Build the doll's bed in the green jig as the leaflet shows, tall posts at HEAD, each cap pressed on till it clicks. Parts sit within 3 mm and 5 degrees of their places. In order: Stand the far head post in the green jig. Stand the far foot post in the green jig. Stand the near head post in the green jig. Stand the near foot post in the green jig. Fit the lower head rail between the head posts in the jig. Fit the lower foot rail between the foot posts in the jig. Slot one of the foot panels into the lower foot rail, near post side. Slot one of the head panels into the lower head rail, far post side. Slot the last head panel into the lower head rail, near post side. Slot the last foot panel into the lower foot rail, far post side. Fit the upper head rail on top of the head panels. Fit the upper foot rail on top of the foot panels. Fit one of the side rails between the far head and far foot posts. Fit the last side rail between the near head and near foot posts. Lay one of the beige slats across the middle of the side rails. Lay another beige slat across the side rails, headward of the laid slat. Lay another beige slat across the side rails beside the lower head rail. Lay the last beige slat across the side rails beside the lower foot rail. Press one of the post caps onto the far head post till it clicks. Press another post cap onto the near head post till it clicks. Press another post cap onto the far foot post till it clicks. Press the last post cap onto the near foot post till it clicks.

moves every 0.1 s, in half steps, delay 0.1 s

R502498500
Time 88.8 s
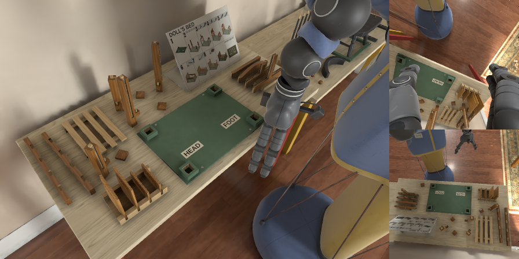C550 R552640360500600500458500409152t500408677i515590678m485590678e557523465

B501503500
B502512500
B504524500
B507536500
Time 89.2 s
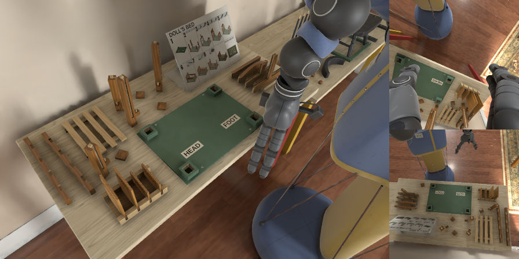C550 R550640358500600499458499409152t500408677i515590678m485590678e556523464

B509546500
B511554500
B512559501
B512562501
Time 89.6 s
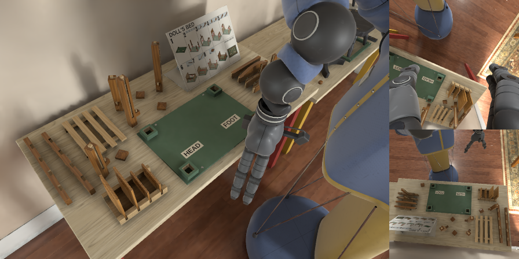C550 R537641339501600500458500409152t500408677i515590678m485590678e545523447

R504498499 B512563500
R504498497 B511561500
B510555501
B509549501
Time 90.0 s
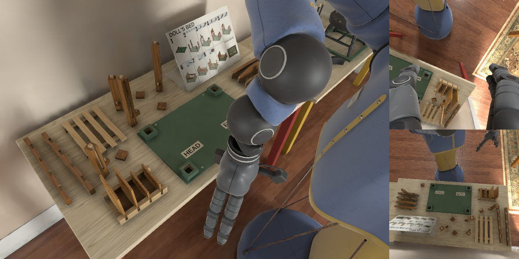C550 R521641317501600500459500409152t500408677i515590678m485590678e529523425

B508540500
B506529500
B503517500
hold
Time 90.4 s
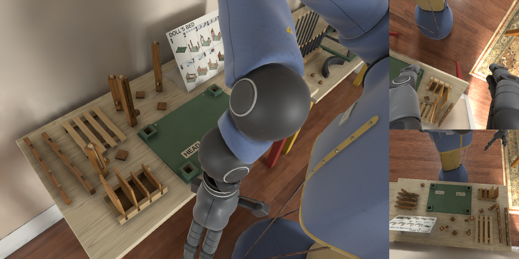C550 R512641304501600500459500409152t500408677i515590678m485590678e518523411

hold
hold
hold
hold
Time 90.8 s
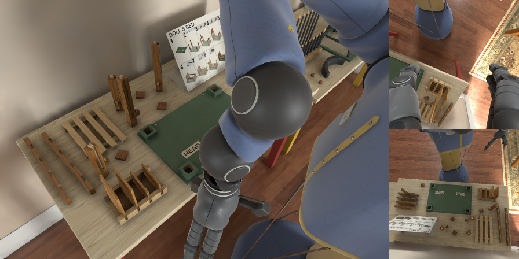C550 R512640304500600500459500409152t500408677i515590678m485590678e517523409

hold
hold
hold
hold
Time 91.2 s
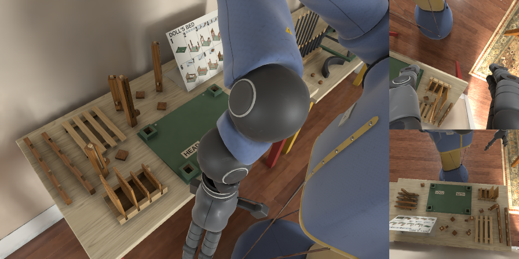C550 R512641304501600500459500409152t500408677i515590678m485590678e517523409

hold
hold
R502500498e494500501
Re492496501
Re492494501
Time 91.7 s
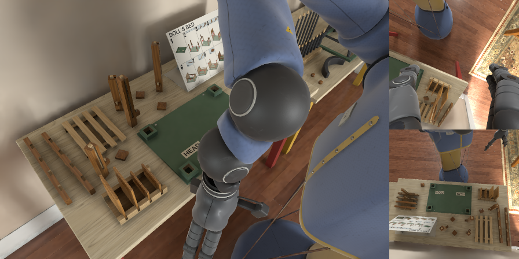C550 R512641304501600500459500409152t500408677i515590678m485590678e517523409

Re492494501
Re492494501
Re490492499
R502500500e488490500
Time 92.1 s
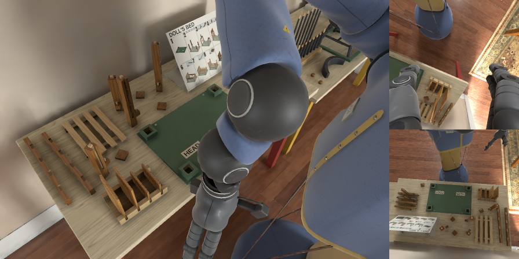C550 R512641304501600500459500409152t500408677i515590678m485590678e515521409

Re488490500
Re488490498
Re488488498
Re485486496
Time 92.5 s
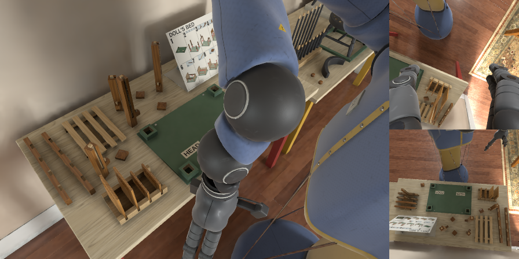C550 R512641304501600500459500409152t500408677i515590678m485590678e513519408

R502500500e485486496
Re485486496
Re485486496
Re485486496
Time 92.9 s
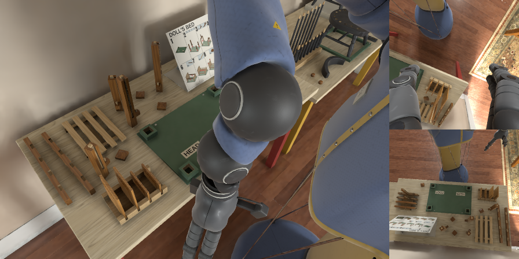C550 R512641304501600500459500409152t500408677i515590678m485590678e510515406

Re487486496
Re487486496
Re487486496
Re487486496
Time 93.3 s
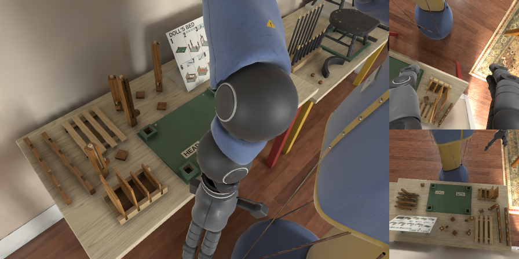C550 R512641304501600500459500409152t500408677i515590678m485590678e507512404

Re487488496
R500498498e487488496
Re489486495
Re489486495
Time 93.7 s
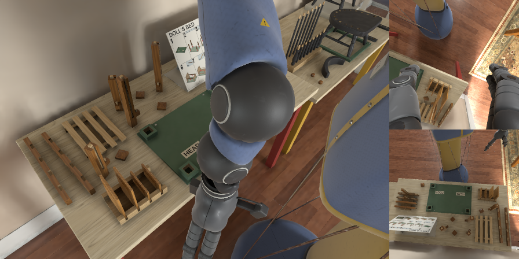C550 R512641304501600500459500409152t500408677i515590678m485590678e504508402

Re489488495
Re489488495
Re489486495
Re489486495
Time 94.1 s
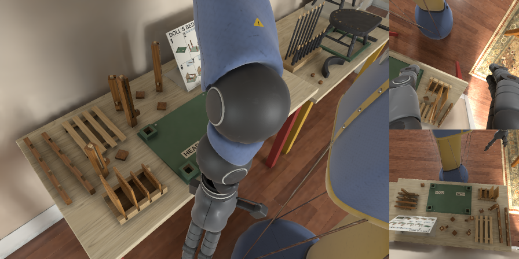C550 R512641304501600500459500409152t500408677i515590678m485590678e502505400

Re491486495
Re494488497
Re494492499
Re494494501
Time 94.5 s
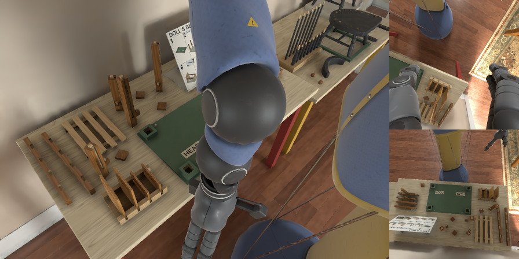C550 R512641304501600500459500409152t500408677i515590678m485590678e501502398

R502496502e494494501
Re496494501
hold
Re498498502
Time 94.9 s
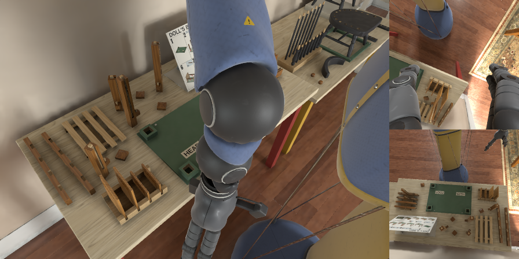C550 R512641304501600500459500409152t500408677i515590678m485590678e499500397

R502496500
hold
hold
hold
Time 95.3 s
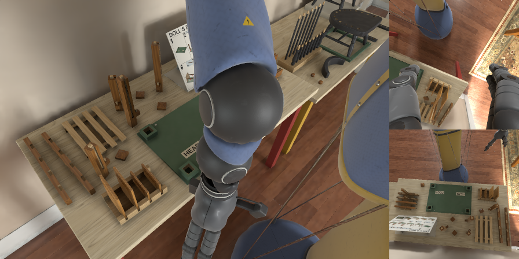C550 R512641304501600500459500409152t500408677i515590678m485590678e499500397

hold
R493498521500492500500t500502500i500498500m500498500
R480498549500484500500t500511500i500489500m500489500
R468500575500478500500t500512500i500488500m500488500
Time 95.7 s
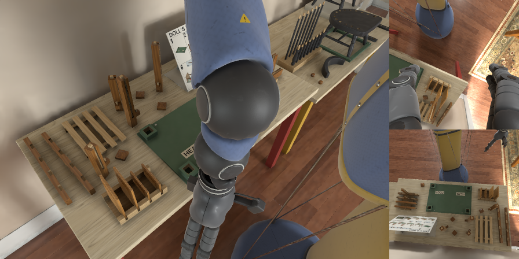C550 R510641307501600500462500407152t500410677i515588678m485588678e499499399

R462500592500472500500t500510499i500490499m500490499e511480581
R458500598500468500500t500508499i500490499m500490499e515474583
R458500598500468500500t500506500i500489500m500489500e519476582
R458500594500470500500t500506500i500488500m500488500e521480580
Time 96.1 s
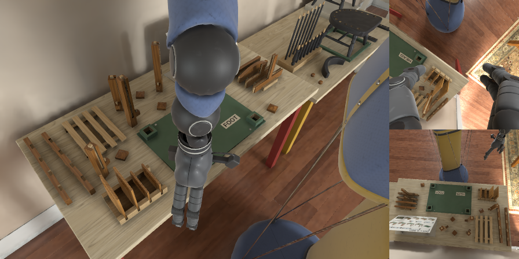C550 R502641324501600500480500402129t500423677i515574678m485574678e501495415

R458500594500470500500t500507500i500488500m500488500e522482578
R458502594500470502500t500507500i500488500m500488500
R456502597502470502500t500508500i500488500m500488500
R456502597502472500500t500508500i500488500m500488500e525486565
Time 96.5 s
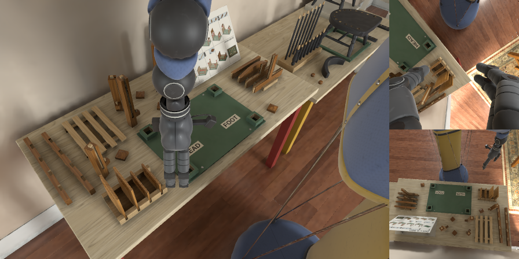C550 R491643348500600499507499400102t500433677i515558678m485558678e506491432

R456502595502472500500t500509500i500488500m500488500e526484561
R454504593500474500500t500509500i500488500m500488500e526490559
R454504593500476502500t500510500i500488500m500488500e525492555
R454504593500476502500t500509500i500489500m500489500e523496549
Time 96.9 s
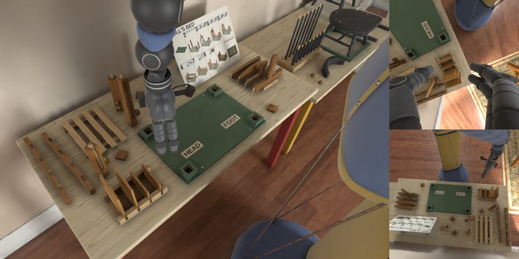C550 R481644369501600499527499404077t500444677i515543678m485543678e512488446

R454504593502476500500t500511500i500495500m500495500e523496549
R454506593502478500500t500512500i500496500m500496500e520506548
R454506593502480502500t500512500i500498500m500498500e523530568
R454506593500480502500t500502500i500497500m500497500e525552579
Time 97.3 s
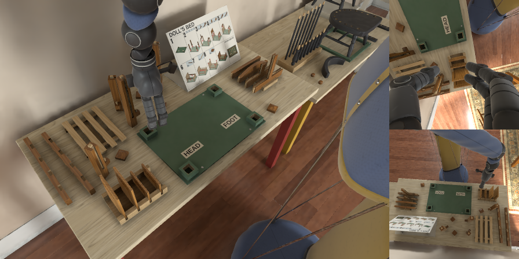C550 R470645390501600499543499410055t500457677i515535678m485535678e517487457

R454508593500482500500t500508498i500492498m500492498e524550572
R452508591502484500500t500503500i500498500m500498500e520550560
R452508591502484502500t500511498i500495499m500495499e519548554
R452508591502484502500t500501501i500504501m500504501e519548550
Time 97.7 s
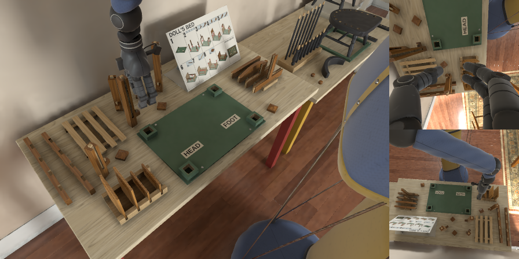C550 R459648411501600499555499417043t500464676i515530677m485530677e522497473

R451508589502484502500e518546544
R453510589502486502500e512534529
R453510591502486502500t500498500e509534523
R453510591500486502500e507542523
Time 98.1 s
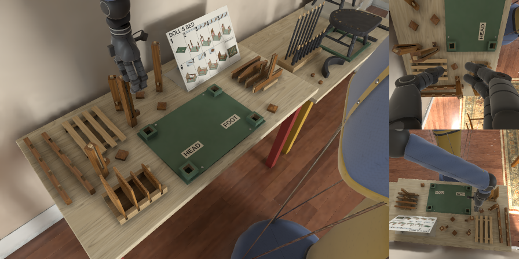C550 R448650431501600499565499424045t500465677i515533678m485533678e526505482

R457514584500486500500e502538514
R461512570502488502500e497532504
R469510555502490502500e499544510
R481508537e499540508
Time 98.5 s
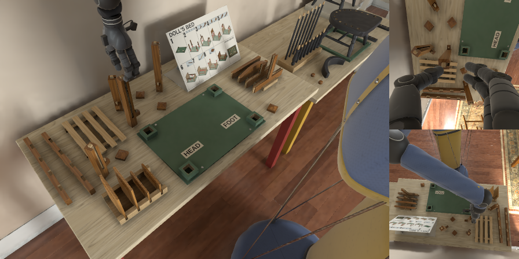C550 R439653448501600499571499430046t500464677i515533678m485533678e527512486

R489506524502496502500
R495506511
R498502502
R500500498
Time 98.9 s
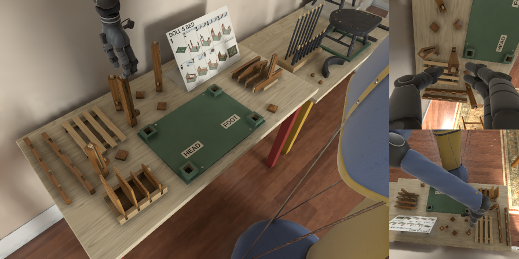C550 R435656454500600500574499433047t500464677i515533678m485533678e527516487

hold
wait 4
R501496496
R501494494
R501494494
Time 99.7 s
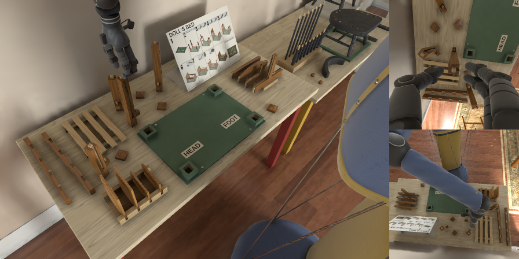C550 R435656454500600500574500433047t500464677i515533678m485533678e527517487

hold
hold
R497520492
R492542489
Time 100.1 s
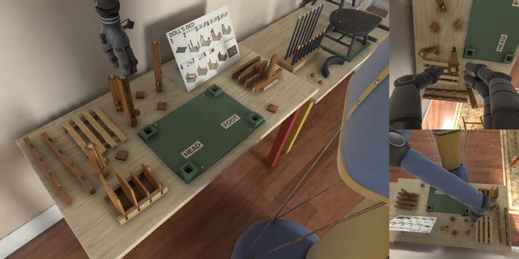C550 R435656454500600500574500433047t500464677i515533678m485533678e527516487

R493554491
R497552494
R499544496
R503534496
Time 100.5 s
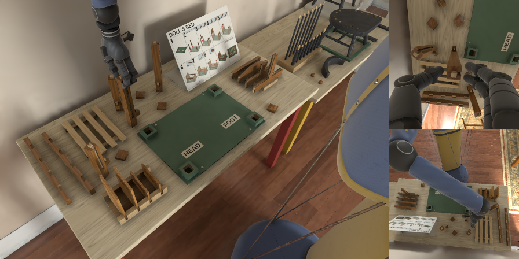C550 R434668453500600500574499433047t500464677i515533678m485533678e524524484

R504516497
R502504498
hold
Rt500504500i500496500m500496500
Rt500505500i500495500m500495500
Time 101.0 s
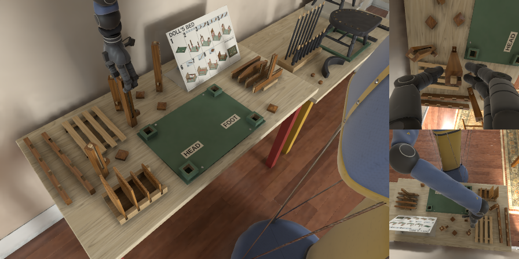C550 R434671453500600500574500433047t500464677i515533678m485533678e523528484

Rt500505500i500495500m500495500
R502496498t500505500i500495500m500495500
Rt500505500i500495500m500495500
Rt500505500i500495500m500495500
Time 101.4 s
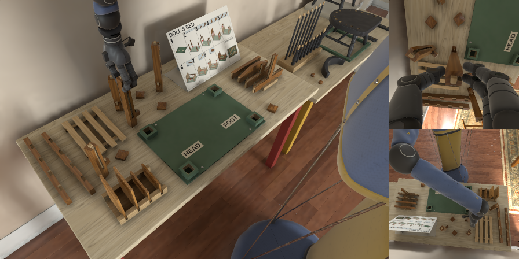C550 R434671453500600500574500433035t500470676i515528678m485528678e523528484

Rt500505500i500495500m500495500
Rt500501500i500499500m500499500
Rt500509497i500494498m500494498
Rt500518493i500487495m500487495
R502494498t500523490i500482493m500482493
R501478496500502500500i500483494
